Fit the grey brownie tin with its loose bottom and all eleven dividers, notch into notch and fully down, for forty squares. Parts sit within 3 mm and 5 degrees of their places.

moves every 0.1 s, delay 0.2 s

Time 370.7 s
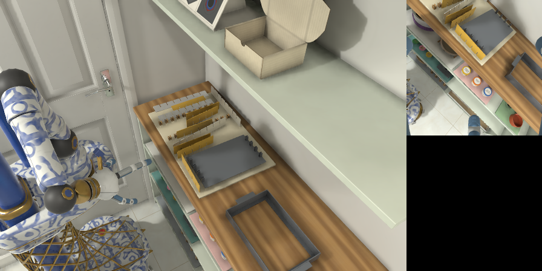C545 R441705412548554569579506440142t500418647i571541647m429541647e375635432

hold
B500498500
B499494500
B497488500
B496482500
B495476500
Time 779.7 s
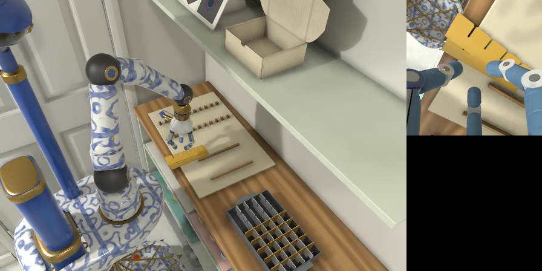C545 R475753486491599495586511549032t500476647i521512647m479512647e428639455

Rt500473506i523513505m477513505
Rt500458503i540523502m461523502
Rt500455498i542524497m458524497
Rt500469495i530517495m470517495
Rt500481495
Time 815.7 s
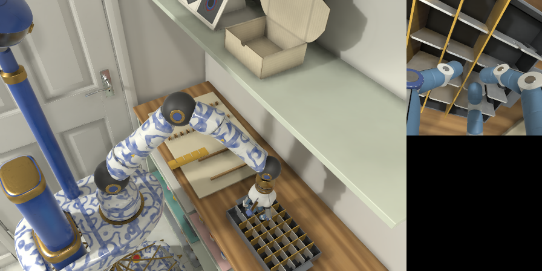C545 R545764415496600502456496590020t500477646i512510642m488508644e482655431

R498494500i519506506m486505505
R497487501500501500500i521505507m485506505
R495478505500504500500i519504506m486505505e488490506
R492474509499507500500i500498501m497501501
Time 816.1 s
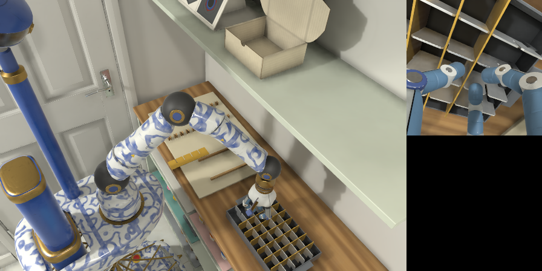C545 R545763415496600502456496590022t500479646i515512644m486510645e481655431

R485479517499511500500i489496498m506497499
R478488522499513500500i488496497m508496498
R479495521499511500500i491497498
R484498517500507500500
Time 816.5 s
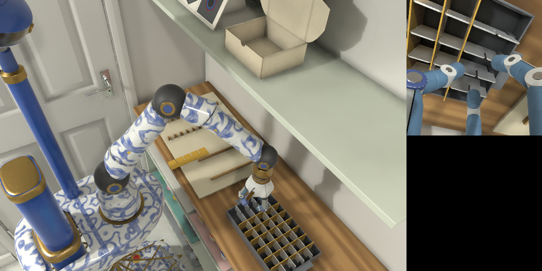C545 R541754419497600502465497594037t500479647i527513649m475513649e475649434

R491500509500504500500
hold
hold
hold
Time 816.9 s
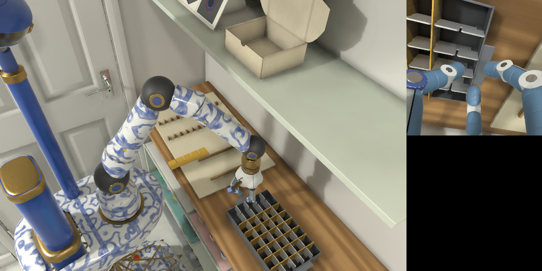C545 R534752425498600501477498597027t500479647i518511647m481511647e468645437

Rt500497501i503502501m498502501
Rt500483505i515509504m486509504
Rt500463506i534520505m467520505
Rt500451501i545526500m455526500
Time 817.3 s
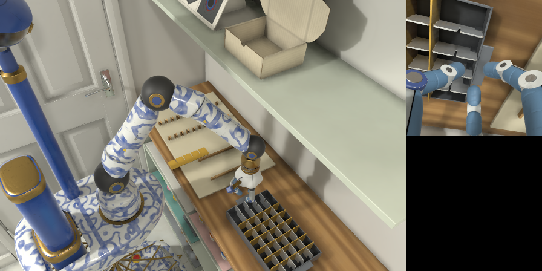C545 R534753425498600501477499597027t500478647i518511647m481511647e468645437

Rt500458495i539522495m461522495
Rt500473494
Rt500487496
hold
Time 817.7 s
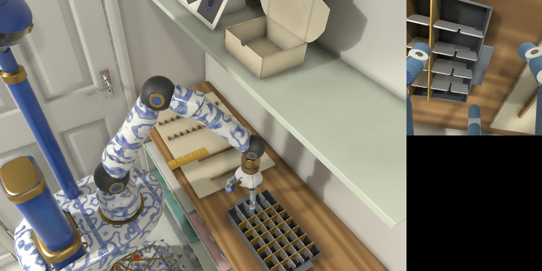C545 R534753425498600501477498597125t500429650i561535650m439535651e468645437

hold
R498500502500501500500t500512500i495497500m504498500
R495500505500502500500t500513500i490494500m510495500
R491500509500504500500t500512500i489494500m510494500
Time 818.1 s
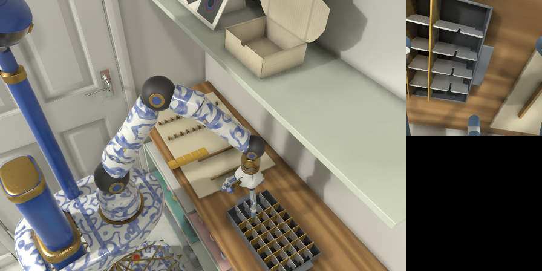C545 R534753425498600501477498597142t500417647i571540646m429541647e468645437

R489500512500506500500t500508500i490494500m509495500
R487499515499507500500t500506500i490494500m509495500
R484499517499508500500t500505500i490494500m509495500
R481500519499511500500t500505500i490494500m509495500
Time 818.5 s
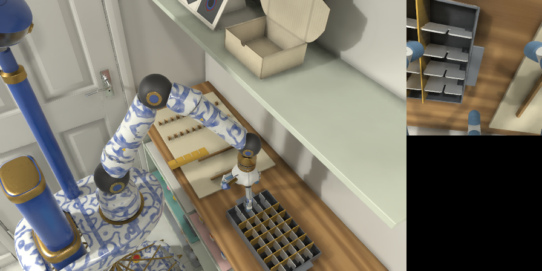C545 R531753429498600501482499598121t500432647i559534647m440535647e465644438

R478500521499513500500t500506500i490494500m509495500
R475500525499515501500t500507500i489494500m509494500
R473500528499516501500t500508500i489494498m510494500e479494510
R473500528499517500500t500508499i489494493m510494498e479494509
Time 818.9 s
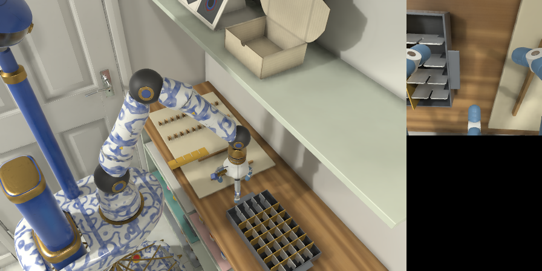C545 R524753436499600499497501600099t500439647i547527647m451529647e459641440

R472500529499518500500t500509500i494497496m510494494e480495507
R473499528499519501500t500508499i496498494m507496493
R473500528499519502500t500510496m504498494
R474500528499519501500t500512492m502499496
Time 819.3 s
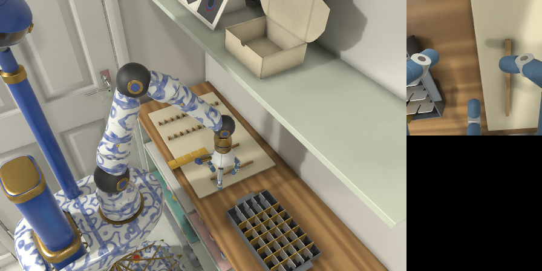C545 R513753448499600498521503598072t500449647i534519642m463521645e450639443

R473500527499518501500t500508500i492495497m509495496
R473499527499518501500t500501499i500500499m501500499
R473500528499519502500t500503497i499499499m501499499
R472500529499519502500t500510495i491495497m509495497
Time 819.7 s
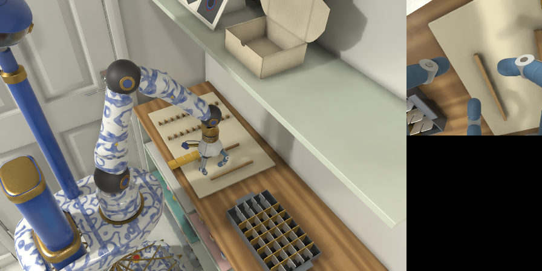C545 R502753459497600496547505588057t500462642i531518638m469518638e443637445

R472500529499519502500t500501498i502501501m498501501
R472499528499518502500t500498499
R473500527500517502500
R476503525500515501500e489502510
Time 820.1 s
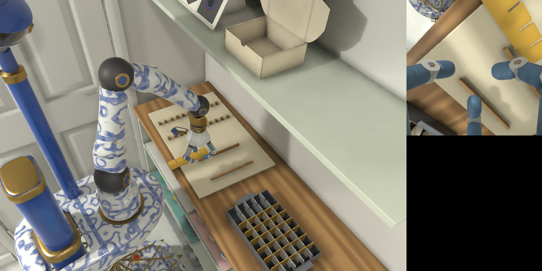C545 R490753471495600494568508573044t500468639i525515636m475514636e438637447

R479506522500513501500
R486512516500510501500
R492517509500508501500
R496519504500506501500
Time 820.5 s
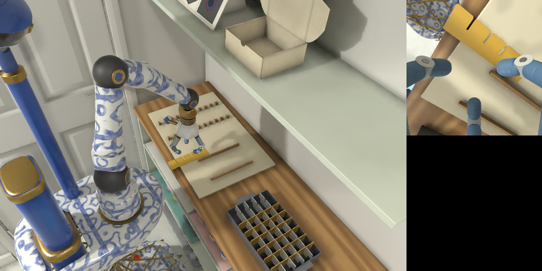C545 R480754482493600495583509556056t500463639i531518638m469518638e434638451

R498516501
R500512500500501500500
R500509500
hold
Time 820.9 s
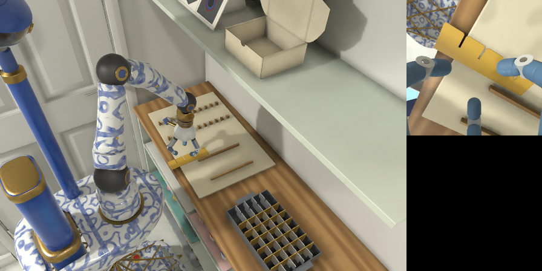C545 R478761484491599495587510548057t500463639i532518638m469518638e435640457

R500502499
hold
hold
R499507501
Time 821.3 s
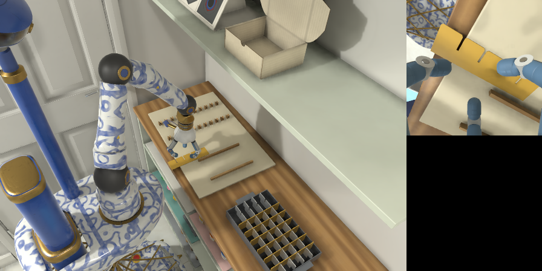C545 R478763484491599495587510548057t500463639i532518638m469518638e435641459

R499515502
R499518502
R500517501
R500514499
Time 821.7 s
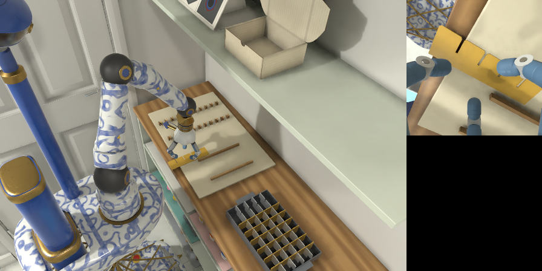C545 R477766485491599495587510548057t500463639i532518638m469518638e436643461

R500511500
R500507500
R500505500
R500504500
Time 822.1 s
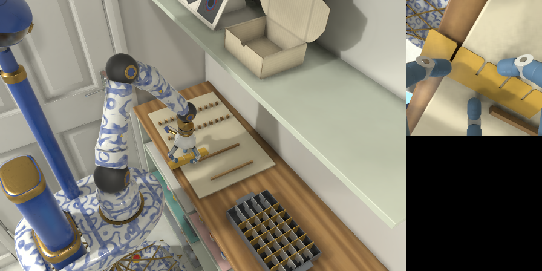C545 R477773485491599495587510548057t500463639i532518638m469518638e439645465

R500503500
R500503500m499501500
hold
Ri500501501m499502501
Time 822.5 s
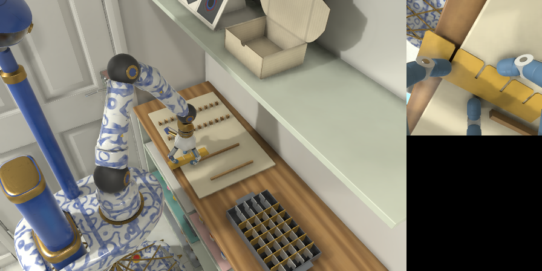C545 R477774485491600495587510548056t500463639i532518638m469517638e439646466

hold
Rt500502498i498500498m502500498
Ri498500499m502500499
Rt500504498i494497498m506497498
Rt500504498
Rt500502499i496498499m504498499
